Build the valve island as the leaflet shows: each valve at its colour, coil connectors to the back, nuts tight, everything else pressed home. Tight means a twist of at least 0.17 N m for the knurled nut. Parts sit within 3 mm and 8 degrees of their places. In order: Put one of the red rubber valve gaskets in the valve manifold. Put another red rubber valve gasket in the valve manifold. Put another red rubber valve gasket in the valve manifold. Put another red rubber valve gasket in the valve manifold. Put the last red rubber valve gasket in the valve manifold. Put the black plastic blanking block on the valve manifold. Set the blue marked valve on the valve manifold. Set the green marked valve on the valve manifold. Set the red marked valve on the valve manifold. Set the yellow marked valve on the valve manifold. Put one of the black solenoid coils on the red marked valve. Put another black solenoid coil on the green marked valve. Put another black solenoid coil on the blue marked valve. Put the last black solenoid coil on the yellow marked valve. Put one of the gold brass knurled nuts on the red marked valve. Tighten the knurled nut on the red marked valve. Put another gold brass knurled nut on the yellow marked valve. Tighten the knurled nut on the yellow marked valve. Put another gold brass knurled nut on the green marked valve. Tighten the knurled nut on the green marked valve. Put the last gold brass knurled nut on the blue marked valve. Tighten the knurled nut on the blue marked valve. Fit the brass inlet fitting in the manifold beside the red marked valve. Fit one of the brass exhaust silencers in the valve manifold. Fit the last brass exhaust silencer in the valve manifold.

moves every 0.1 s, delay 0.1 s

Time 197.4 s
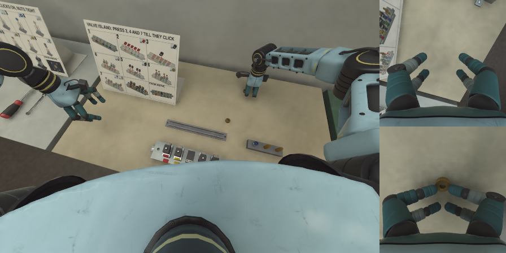C567 R585643362515599495530500595016t519484609i519516609m481510609r481490609e599553301 L414603313522598501506500400058t519537631i519463631m481464631r481537631e373547241

Ri500499500m500499500r500501500
Rt500502499i500497498m500499498r500502498
Rt500503498i500496498m500498497r500502497
Rt500503499
Rm500498499
hold
hold
Ri500496498r500502499
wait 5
R501499499
hold
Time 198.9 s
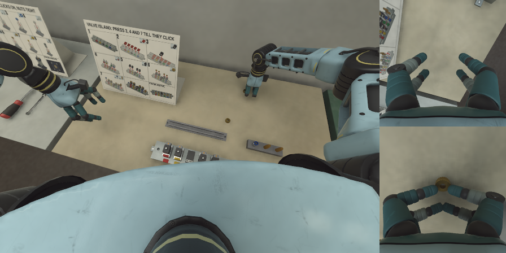C567 R585643362515599495530500595014t519485609i519515609m481507608r481493608e599553301 L414603313522598502506500400058t519537631i519463631m481464631r481537631e373547241

hold
hold
R500499499
hold
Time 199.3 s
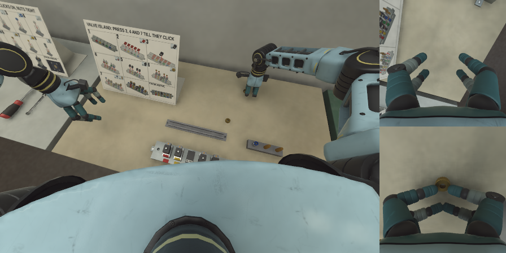C567 R585643362515599495530500595014t519485609i519515609m481507608r481493608e599553301 L414603313522598501506500400058t519537631i519463631m481464631r481537631e373547241

hold
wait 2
R500497499
R500495499
R500492498
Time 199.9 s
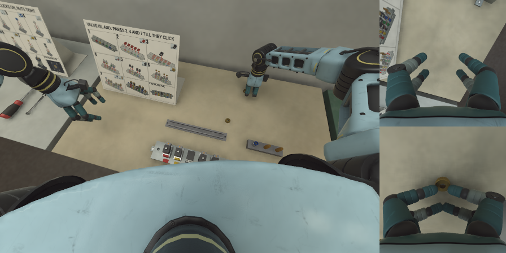C567 R585643362515599495530500595014t519485609i519515609m481507608r481493608e599553301 L414603313522598502506500400058t519537631i519463631m481464631r481537631e373547241

R498488498500499500500
R495485496500497500500
R491481495500496500500
R485480492500494500500
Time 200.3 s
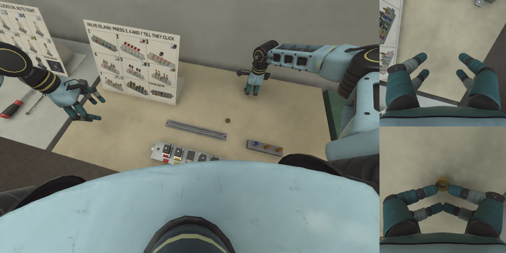C567 R583639362515599496528500596014t519485609i519515609m481507608r481493608e600551300 L414603313522598501506500400058t519537631i519463631m481464631r481537631e373547241

R479479491500492500500
R474479488500489500500
R469480487500487500500m500498499
R465480485500486500500
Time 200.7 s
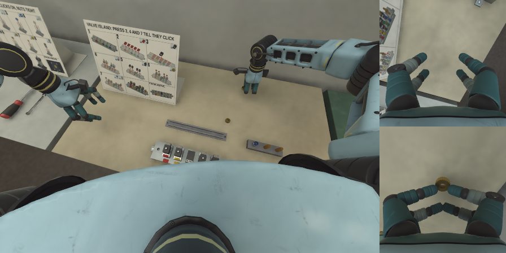C567 R576632359516599498518500598014t519485609i519515609m481507608r481493608e602547299 L414603313522598501506500400058t519537631i519463631m481464631r481537631e373547241

R463480484500485500500t500503498i500496498m500497498r500503498
R462481483499485500500m500498499r500502499
R462481483499485500500m500497498r500503498
R461481483499485500500t500504498i500495498r500504498e490487506
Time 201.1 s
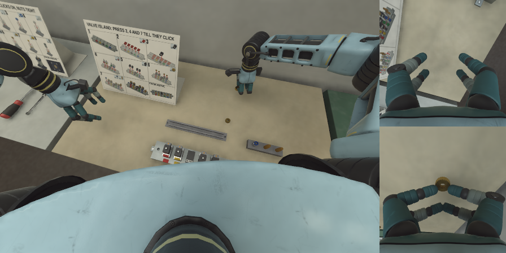C567 R566627355516599500503499600014t519485609i519515609m481506608r481494608e601545299 L414603313522598501506500400058t519537631i519463631m481464631r481537631e373547241

R461481484500485500500t500504497i500494497m500496497r500504497
R462481484500484500500t500503498m500497498r500503498
R462481483499484500500i500495497
R462482483499484500500t500502499i500496497m500498499r500502499
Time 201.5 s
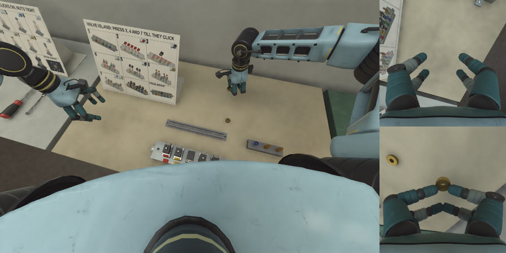C567 R554621350516599503487499599014t519485609i519516609m481506608r481494608e599540301 L414602313522598501506500400058t519537631i519463631m481464631r481537631e373547241

R462482483499485501500i500496498
R464483484500486501500
R467484485500487500500
R471486487500488500500r500502499
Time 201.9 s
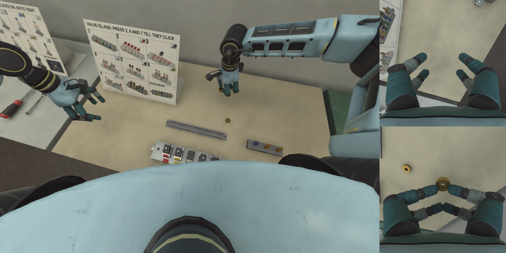C567 R542616346516599505471500596014t519485609i519515609m481506608r481494608e595538303 L414602313522598501506500400058t519537631i519463631m481464631r481537631e373547241

R475489488500489500500
R479493490499491500500
R484497492500493501500
R489500495
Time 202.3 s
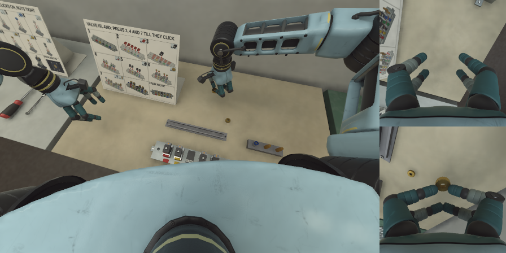C567 R533612342515599507459500591014t519485609i519515609m481506608r481494608e590536305 L414602313522598502506500400058t519537631i519463631m481464631r481537631e373547241

R494502497500497501500
R498502498
hold
hold
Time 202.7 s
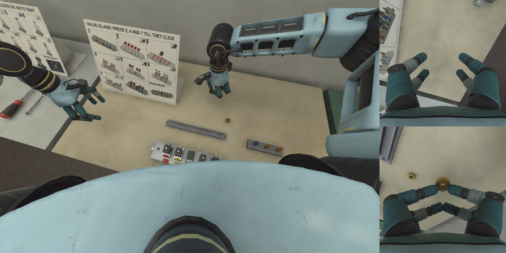C567 R531613342515599507457500590014t519485609i519515609m481506608r481494608e589536306 L414602313522598502506500400058t519537631i519463631m481464631r481537631e373547241

R501500499
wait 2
B497501498
B486505490
B472510480
B458516471
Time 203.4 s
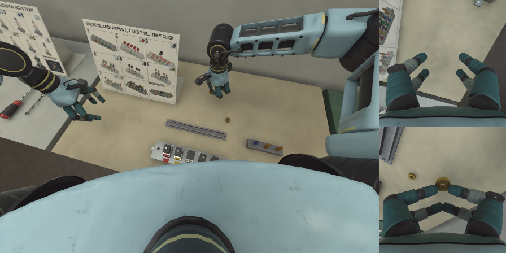C567 R531614341514599506456501590014t519485609i519515609m481506608r481494608e589536300 L414603312521598501506500400058t519537631i519463631m481464631r481537631e372547237

B449520464
B444522460
B444521460
B449520464
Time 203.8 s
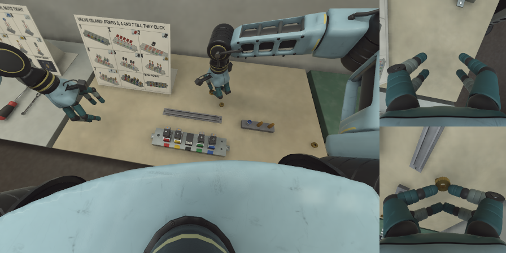C567 R531613341514599507456500590014t519485609i519515609m481506608r481494608e589536306 L414602312521598502506501400058t519537631i519463631m481464631r481537631e373547241

Ri500496497 B458516470
B470511479
B485505489
hold
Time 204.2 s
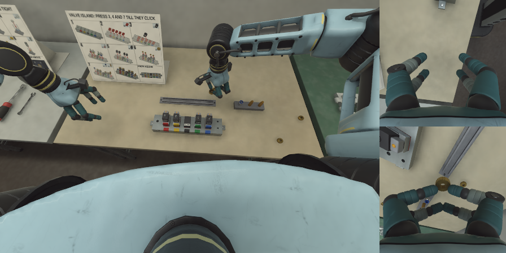C566 R531613342515599507456500590014t519485609i519515609m481506608r481494608e589537307 L414602313522598502506500400058t519537631i519463631m481464631r481537631e373547243

hold
hold
hold
hold
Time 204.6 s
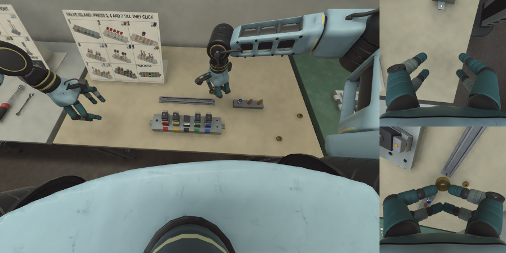C567 R531614341514599506456500590014t519485609i519515609m481506608r481494608e589536305 L414603313522598501506500400058t519537631i519463631m481464631r481537631e373547240

hold
hold
hold
R501498500
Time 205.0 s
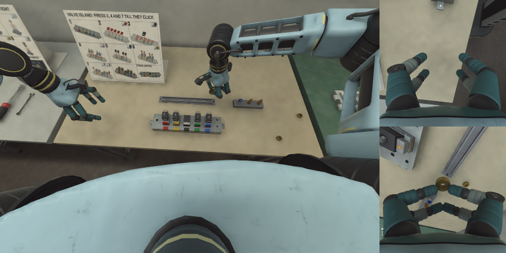C567 R531613342514599507456500590014t519485609i519515609m481506608r481494608e589536306 L414602313522598502506500400058t519537631i519463631m481464631r481537631e373547241

R500495498
R497492497500498500500
R493491495500497500500
R488492494500495500500
